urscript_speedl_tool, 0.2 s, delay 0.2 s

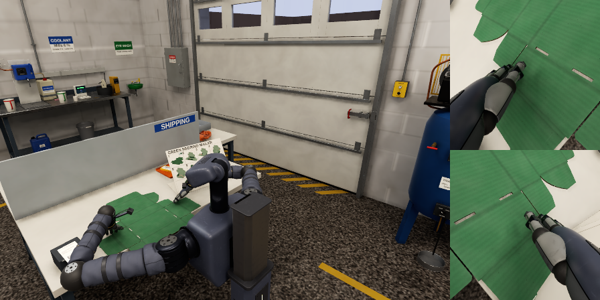R -239 924 1384, 23 97 -11, -87 25 42, 30, tips 55 104 74, 27 143 97, 7 154 101, -17 145 97, -40 123 85. L -556 924 1058, 11 97 -22, 46 -25 -85, 30, tips 55 -104 75, 27 -144 97, 3 -154 101, -17 -145 97, -40 -121 87. Base. Camera 1739, -1 38 92, 100 2 0

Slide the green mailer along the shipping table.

speedl(in_tool([-0.059, -0.099, 0.022, 0.09, 0.00, -0.06]), a=5) # right
rq_move(185) # right
set_thumb([0.000, 0.000, 0.000]) # right
set_index([0.000, 0.000, 0.000]) # right
set_middle([-0.004, -0.002, 0.007]) # right
set_ring([0.000, 0.000, 0.000]) # right
set_little([0.000, 0.000, 0.000]) # right
speedl(in_tool([0.103, 0.042, 0.002, -0.08, -0.03, 0.02]), a=5) # left
rq_move(215) # left
set_thumb([0.000, 0.000, 0.000]) # left
set_index([0.000, 0.000, 0.000]) # left
set_middle([0.003, -0.001, 0.006]) # left
set_ring([0.000, 0.000, 0.000]) # left
set_little([0.000, 0.000, 0.000]) # left
set_base([0.000, 0.000, 0.00])
